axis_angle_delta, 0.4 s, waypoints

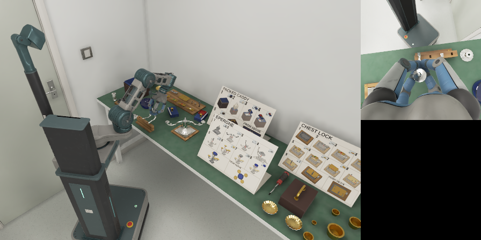R 392 -275 931, -41 35 -84, 91 10 -41, 0, tips 0 -6 157, 11 0 158, 0 6 158, -11 0 155. Base. Camera -1013 -677 2001, 78 12 -62, 15 -99 0

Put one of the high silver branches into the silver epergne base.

position: 0.9 -0.6 -0.5; rotation: 0.56 0.83 -0.02 6.2; thumb: 0.0 3.0 -2.3; index: -4.4 0.0 -4.0; middle: 0.0 -4.4 -4.1; ring: 3.7 0.0 -3.1
base: 0.0 0.0 0.0
